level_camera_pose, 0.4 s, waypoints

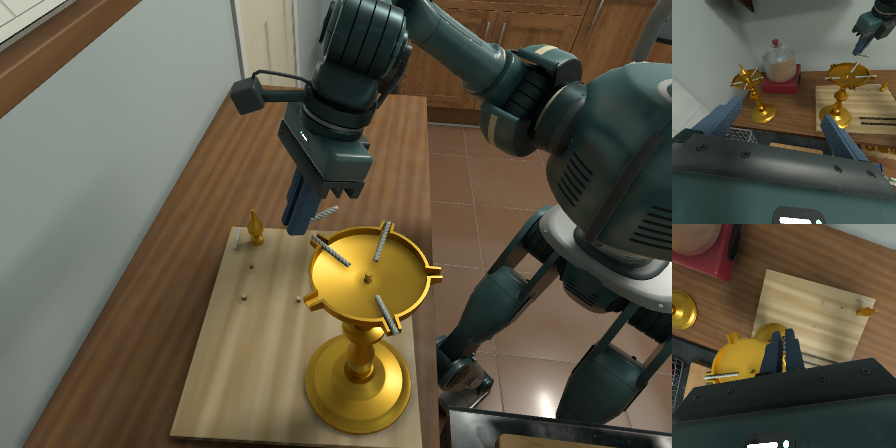R -40 357 366, -32 94 -13, -42 -2 91, 6. L 335 248 147, -91 37 -16, -2 37 93, 110. Base. Camera 667, 1 70 71, 100 -1 0
R490589341468594487458498591006 L584562287409537484498537593110 B500500500

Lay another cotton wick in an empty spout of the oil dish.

R513586332466594500496498600006
